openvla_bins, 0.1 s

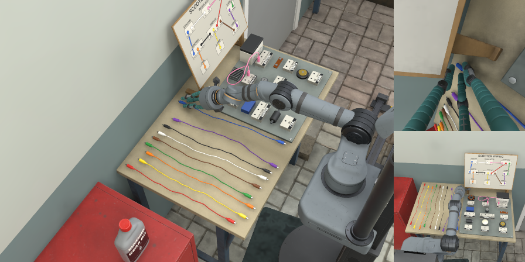R -48 -133 2105, -66 4 75, 71 -29 64, 24. Base. Camera 1653, -6 -57 -82

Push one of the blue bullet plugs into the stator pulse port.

128 129 129 128 128 128 48 128 128 128
